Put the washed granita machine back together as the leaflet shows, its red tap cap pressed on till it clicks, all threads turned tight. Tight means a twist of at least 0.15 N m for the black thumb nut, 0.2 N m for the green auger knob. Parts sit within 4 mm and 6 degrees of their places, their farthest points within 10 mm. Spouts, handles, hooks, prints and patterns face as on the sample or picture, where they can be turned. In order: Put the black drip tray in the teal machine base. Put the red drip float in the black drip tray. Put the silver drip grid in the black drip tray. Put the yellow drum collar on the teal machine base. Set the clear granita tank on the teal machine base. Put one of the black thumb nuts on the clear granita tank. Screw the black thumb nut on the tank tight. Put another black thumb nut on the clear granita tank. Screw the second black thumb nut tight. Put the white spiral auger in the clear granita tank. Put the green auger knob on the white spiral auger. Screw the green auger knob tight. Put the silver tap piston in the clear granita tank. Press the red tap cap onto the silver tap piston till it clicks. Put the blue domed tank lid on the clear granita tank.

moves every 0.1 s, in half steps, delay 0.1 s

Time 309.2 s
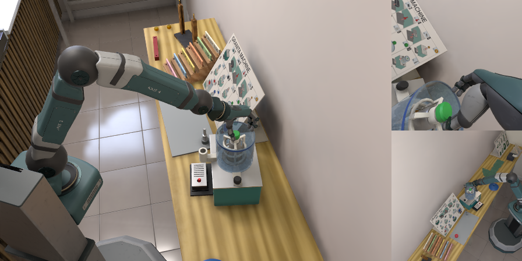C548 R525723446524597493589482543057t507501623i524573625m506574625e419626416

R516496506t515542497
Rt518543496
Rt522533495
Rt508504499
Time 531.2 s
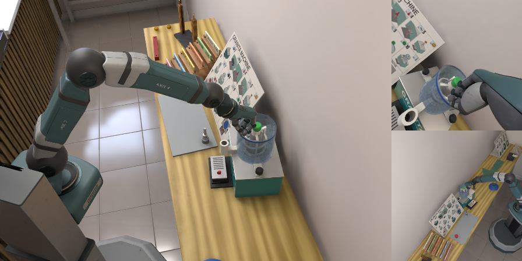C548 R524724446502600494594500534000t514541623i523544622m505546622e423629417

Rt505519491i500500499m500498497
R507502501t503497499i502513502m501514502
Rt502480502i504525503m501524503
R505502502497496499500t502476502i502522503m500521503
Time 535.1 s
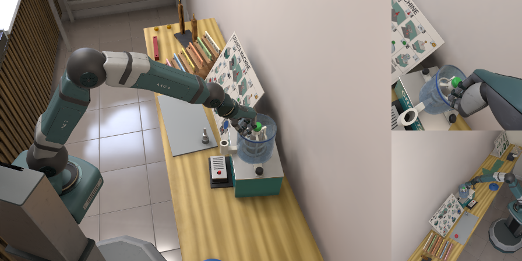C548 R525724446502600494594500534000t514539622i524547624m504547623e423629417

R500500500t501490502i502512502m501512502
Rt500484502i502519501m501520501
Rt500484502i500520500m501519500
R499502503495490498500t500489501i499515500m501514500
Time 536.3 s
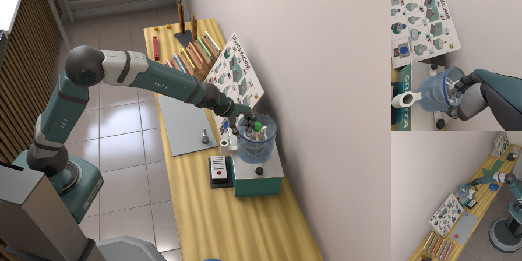C548 R525725447519595476578500562028t515525624i524568626m507567625e422628418

Rt500505500i500494500m500495500
Rt500505500i500494500m500495500
Ri500494500m500495500
Rt500499500i500494500m500495500
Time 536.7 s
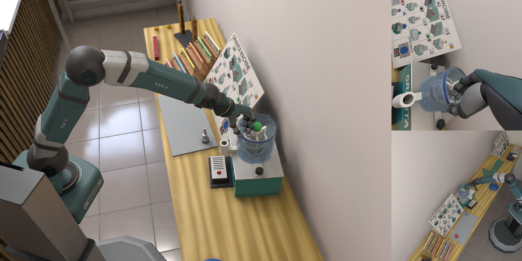C548 R525725447519595476579500562016t515530625i524560626m507561625e422628418

Ri500494500m500495500
R502500499505506502500i500494500m500495500
R502498499512518508500i500494500m500494500
R503498497518528512500t500503499i500498499m500499499
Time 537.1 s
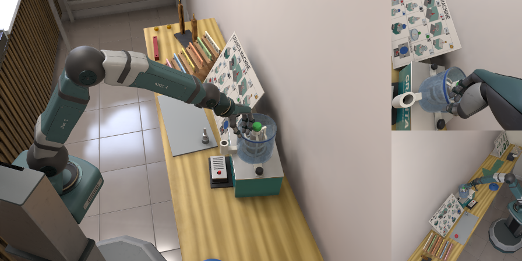C548 R525725447517596477580500559011t515529625i524554626m507555626e422628418

R503498497520530511500t501513497i498494498m499496498
R503500497520530511500t500506500i499498499m500498500
R503500497519530509500t501508498i499495498m500496499
R504500498516522506500t503521492i498492496m499492495
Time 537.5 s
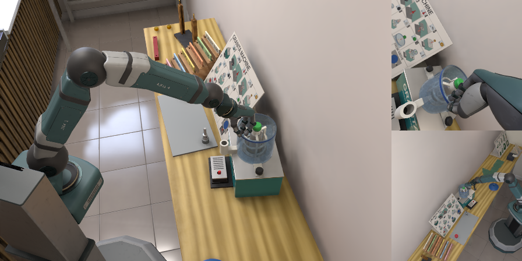C548 R524725447506599487590500543002t515532624i522546624m506551624e423629417

R503500501508512503500t505534484i496486493m498486491
Rt506536482
R503500501i496487493m499488494
Rt506527487i497492495m498489494
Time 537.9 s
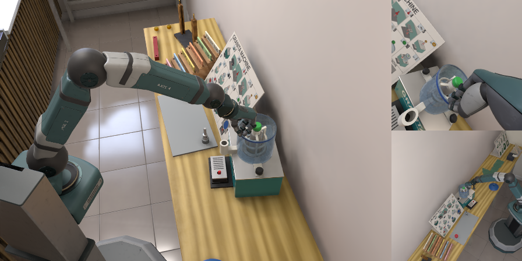C548 R524725446502600494594500533000t513539622i521539621m506547622e423629417

hold
Rt506527487i497491495
Rt507528486m498488493
hold
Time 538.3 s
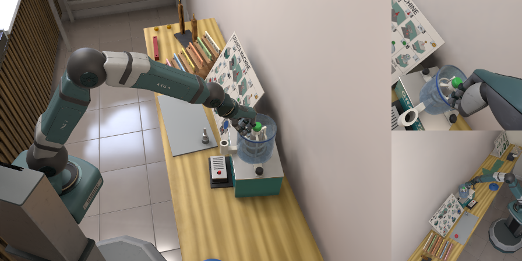C548 R524724447502600494594500533000t512540622i521540622m507547623e423629417

Rt506525488i498494496m498491494
R503504501t504508497i502508502m500505499
R503502501t503487502i505525504m500521502
Rt503480503i504529504m501523503
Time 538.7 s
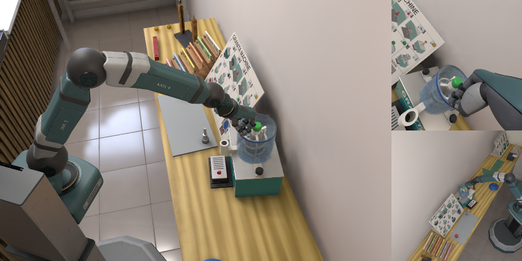C548 R524724447502600494594500533000t512540622i521542622m507548623e423629417

R503502501494490496500t503479503i501525502m500521503
R497504503482472493500t502481502i499514500
R495502504473460488500t501493500
R495502504471456482500t500499500
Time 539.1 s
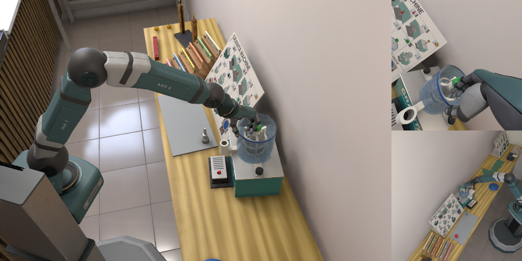C548 R525725447505599489591500541035t515521624i524571626m507571625e423629417

R496502506476464484500t499510500i500495500m500495500
R498504505t499508500
R500504504m500495500
Rt500505500i500494500m500495500
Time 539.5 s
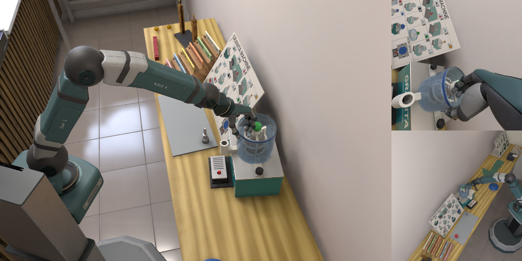C548 R525725447519595476579500561029t515524625i524569626m506568625e422628418

Rt500504500i500495500m500495500
Rt500504500i500494500m500495500
Rt500504500i500494500m500495500
Rt500505500i500494500m500495500
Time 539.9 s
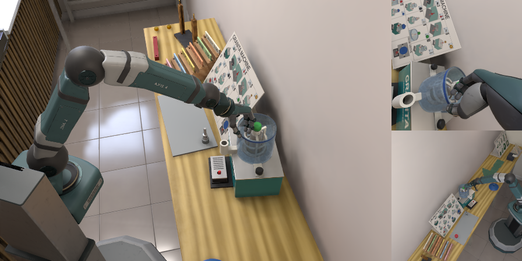C548 R525725447518595476579500561019t515529624i524563626m506562625e422628418

Rt500500499i500494500m500495500
Rt500499500i500494500m500495500
R502500499503506503500i500494500m500495500
R502500499512516508500i500494500m500495500
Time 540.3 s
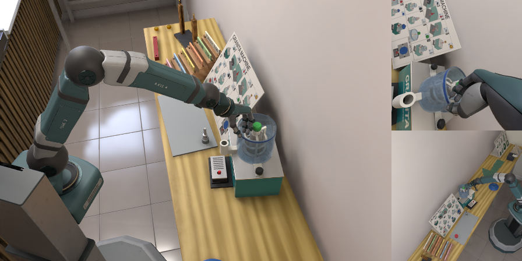C548 R524725447518595476579500561012t515530624i524556626m506556625e422628418

R504500498517526510500t500506499i499497499m500498499
R504498498520530511500t502519495i498492496m499493496
R503498497520530511500t503531488i496486493m499487493
R503498497519530509500t505539482i496484492m498484491
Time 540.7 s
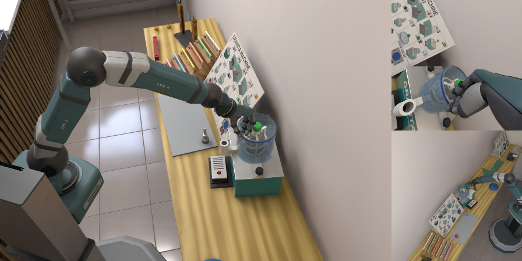C548 R524725447507599486589500546001t514533624i523548624m506549623e423629417

R506498499516522506500t506536482m499489493
R504502500508512503500t506532485i498492497m498489494
Ri498492497
Rt506528485i498491495m499488493
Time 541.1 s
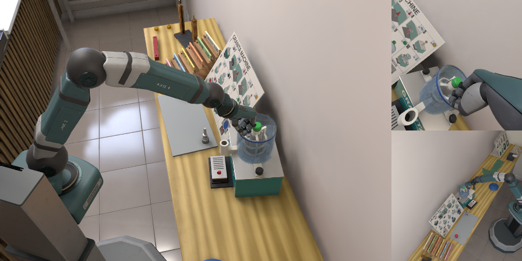C548 R524724447502600494594500534000t513541622i520543622m506547623e423629417

Rt507529484i498490494
Rt507530484m499487492
Ri497491495
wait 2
R503504501t507526487i498494497m499490494
Rt504509496i501508501m500504499
Rt503487501i503524503m501520502
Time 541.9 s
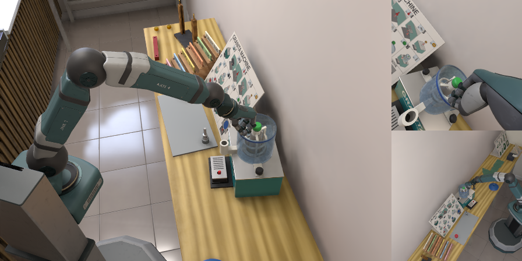C548 R524724447502600494594500533000t513541622i522542622m506547623e423629417

R503504501497496499500t502480502i503530504m502525503
R502502504489482494500t502478503i501523503m500521503
R497504503478466490500t502479503i500513501
R495500504471456484500t501491501
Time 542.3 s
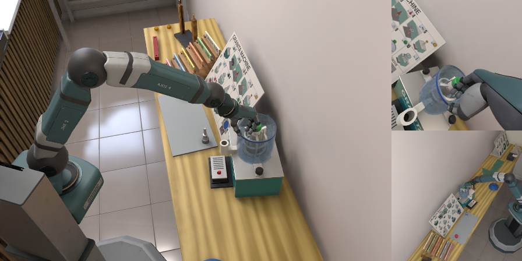C548 R525725447505599489591500541033t515523624i524571626m507570625e423629417

R495502504471458484500t500512500i500492499m500495500
R498504505482472488500t500512499i500493499
R500504504t500509499i500493499
Rt500506500i500495500m500495500
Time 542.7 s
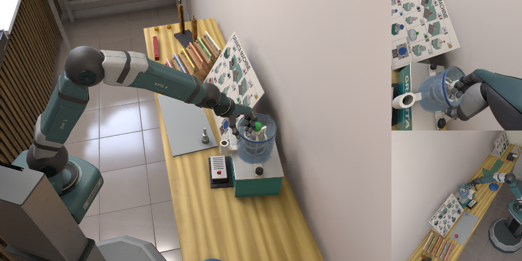C548 R525725447518595476579500561026t515526625i524567625m506567625e422628418

Rt500503500m500495500
Ri500496500m500495500
Rt500499500i500495500m500495500
Ri500495500m500495500
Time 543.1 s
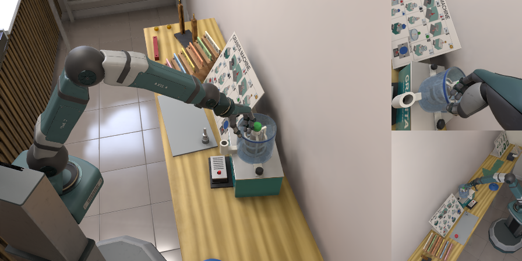C548 R524725447519595476579500562017t515530625i524562625m506562625e422628418

Ri500495500m500495500
Ri500494500m500495500
R500500500501502502500i500495500m500495500
R502500499507512506500i499494500m500495500
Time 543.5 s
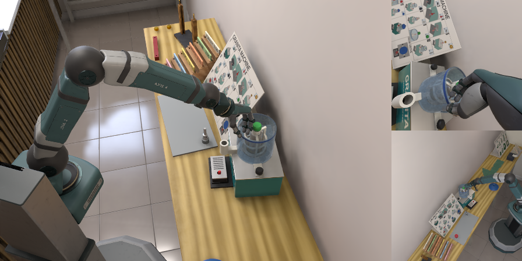C548 R525725447519595476579500562013t515529625i524556626m506556625e422628418

R503500497515522511500t500507499i499498499m500498499
R503498497518528512500t501519495i498493497m500493496
R503498497520530511500t500503500i500499500m500499500
R504498498521530508500t502515495i499493498m499494497
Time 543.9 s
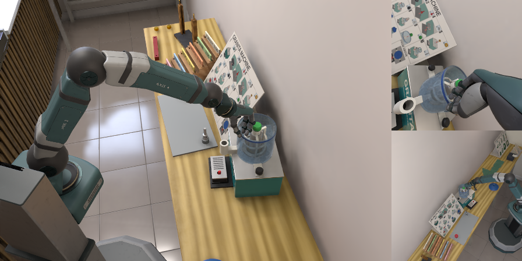C548 R524725446508598484587501548002t515533624i523549624m506549623e423629417

R506498499518528507500t504527488i497489495m499490495
R504500500510518504500t506536482i495484492m498485491
Ri496488494
Rm501485490
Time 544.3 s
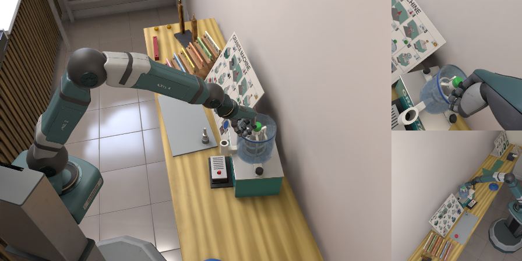C548 R524725447502600493594500534000t512535623i521543622m503548624e423629417

R503504501500500500500t506527486m499487492
R503504501t506528486m498487492
Rt506529485i497492496
hold
Rm498486491
Rt507527486m498486491
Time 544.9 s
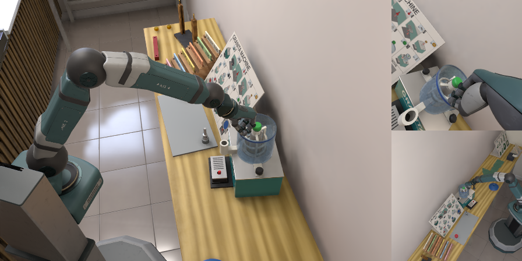C548 R524725447502600494594500534000t512541622i521541622m506547624e423629417

Rt506518492i501502500m499495495
R504502500t504497500i503520504m500513501
Rt503480503i503529504m501523502
R503502503499498498500t503478504i503524503m500519502
R499502503489482494500t502477502i500517500m500516501
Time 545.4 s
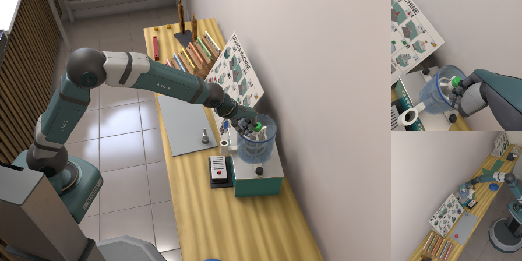C548 R525724447502600494594500534012t514535622i524561626m506562625e423629417

R495504504476466490500t501484501
R495500504471456484500t500496500
R495502504473458483500t500511500i500495500m500496500
R498502505482472488500t500510500i500496500
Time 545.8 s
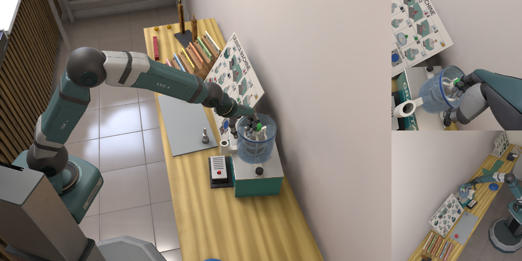C548 R525725446511598482586500552041t515516624i523572625m506571625e422628418

R500504504t500508500i500496500
Rt500506500i500495500m501496500
Rm501496501
Rt500505499i500496500
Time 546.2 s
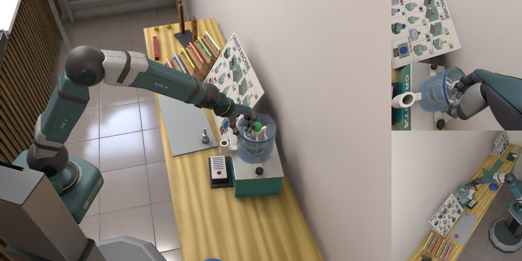C548 R525725447519595476579500562026t516526625i524567625m506566625e422628418

Rt500505500i500495500m500495500
Rt500502500i500495500m500494500
Rt500499500i500495500m500494500
Ri500495500m500495500
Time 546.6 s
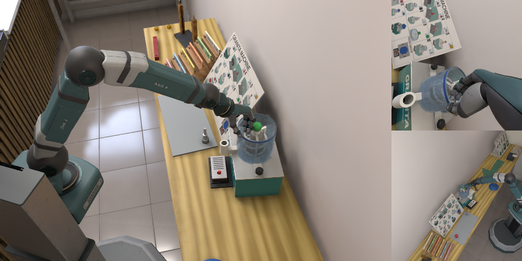C548 R524725447519595476579500562016t516530625i524561625m507561625e422628418

R500500500501502502500i500495500m500494500
R502500499507512506500i500495500m500494500
R504500498515522509500i500495500m500495500
R504498498520528511500t500501500i500496500m500499499
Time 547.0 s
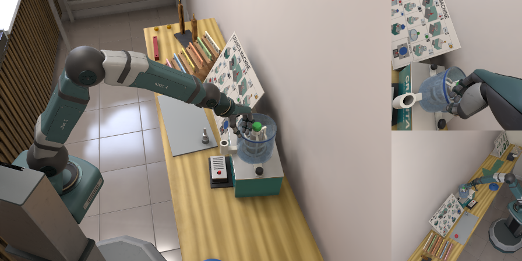C548 R524725447515597479582500557010t515529624i524555626m507553626e422629418

R503498497520530511500t501511497i499496498m499495497
R503498497520530511500t502524492i498491495m499490494
R503500497518528507500t504536484i496485492m498484491
R504498498512518503500t505536483i497487493m498486492
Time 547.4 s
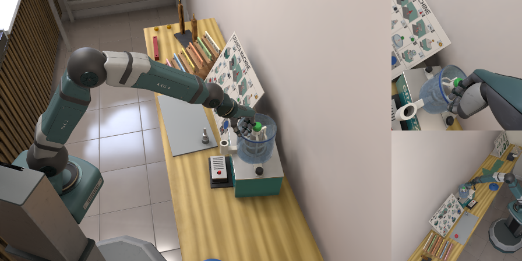C548 R524725446503599490592501539000t514534623i522547622m507547623e423629417

Rt505532485i498493497m498489493
Rt505524488m498489493
Rt506525487i500494497
Rt503501501i502508503m500502501
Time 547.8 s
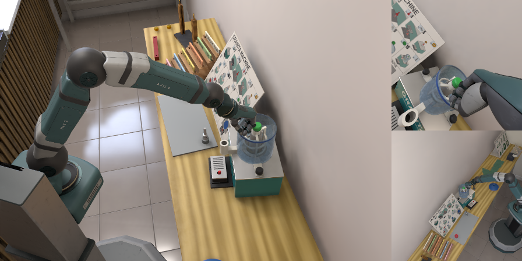C548 R524725447502600494594500533000t513540622i521544621m506546623e423629417

Rt504515496i500501501m499496498
Rt506527488i498494497m498489494
Rt506532483i497488494m498486491
Rt506530484i498489494
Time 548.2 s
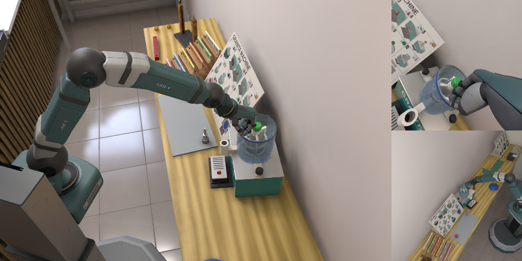C548 R524724446502600494594500533000t514541623i522548623m506547623e423629417

Rt504519491i500498498m499496496
R505504502t502497500i501512502m500513501
Rt501480502i503524503m501523502
R505504502497496499500t501476502i502519502m500519502
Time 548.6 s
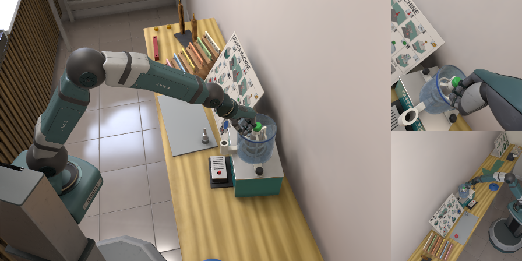C548 R524724446502600494594500533000t514540622i523552623m506552623e423629417

R499504503487482495500t501476502i501517501m500516501
R494504502478466490500t501483500
R495500504471456484500t500497500i499505500
R496502506471458484500t500511500i499495500m500496500
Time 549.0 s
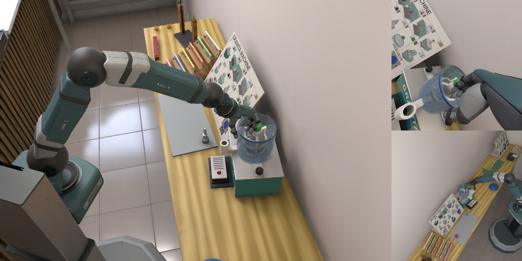C548 R525725446509598484588500548041t515516624i524572625m506571625e423629417

R498504505482472488500t500509500i500495500m501497501
Rt500507500m501497501
Rt500505500i500495500m500496501
Rm500496500
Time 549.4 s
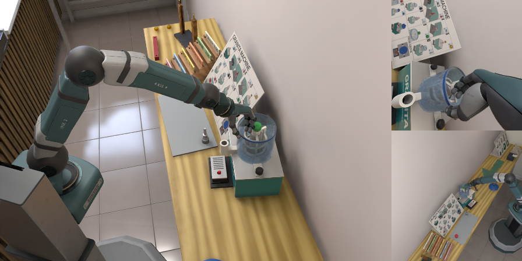C548 R525725447519595476579500562028t515524624i524568625m507567625e422628418

Ri500495500m500495500
Rt500504500i500495500m500494500
Rt500504500i500495500m500495500
Rt500504500i500495500m500495500
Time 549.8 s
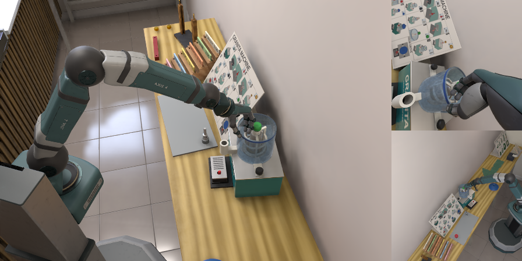C548 R525725447519595476579500562018t515529624i524562625m506561626e422628418

Rt500499500i500495500m500494500
Rt500496500i500507500m500508500
Rt500488500i500515500m500516500
Rt500490500
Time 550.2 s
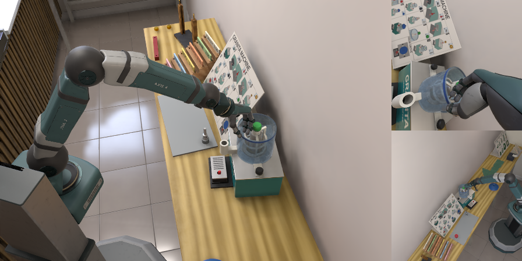C548 R525725447519595476579500562023t515526625i524564625m506563625e422628418

Rt500494500m500510500
Rm500507501
Rm500507501
Rm500508501
hold
Rm500509501
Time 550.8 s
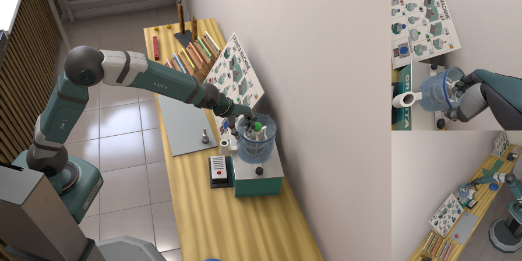C548 R524725447519595476579500562037t515520625i524573625m506570624e422628418

Rm500509501
Rm500510501
hold
Rm501510502
Rm501510502
R506500504506506498500m501511502
R509496505513512495500
R512492503520520491500m501511502
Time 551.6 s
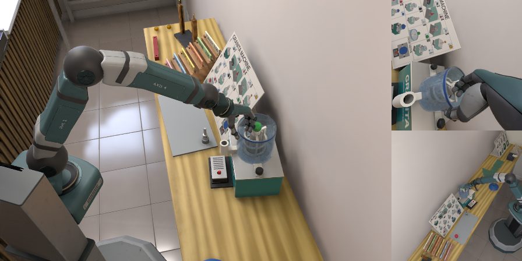C548 R524725447519595477580498560038t515520625i524573625m506571625e421628418

R513494501527526491500
R512494502525524492500m500506501
R510492502520516491500m500505501
R507490501510510493500m499506501
